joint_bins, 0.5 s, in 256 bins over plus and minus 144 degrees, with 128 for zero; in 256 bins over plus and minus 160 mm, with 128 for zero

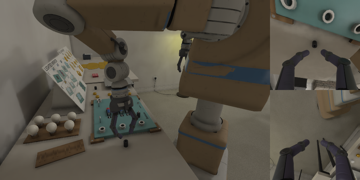R joints 130 71 -133 142 -77 3 84, 237 -386 171, 0 0 -100, 31 95 0, 29, tips 0 -23 146, 0 23 147. L joints 97 33 -127 122 -64 -2 -115, 244 271 65, -19 7 -98, -35 -94 0, 30, tips 0 24 146, 0 -23 147. Torso joints 548. Base. Camera -22 611 425, 51 -77 -39, -83 -56 1

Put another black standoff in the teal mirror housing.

128 128 128 128 128 128 128 59 128 128 128 128 128 128 120 128 130 122 128 124 124 60 128 128 128 128 128 128 128 128 128 128
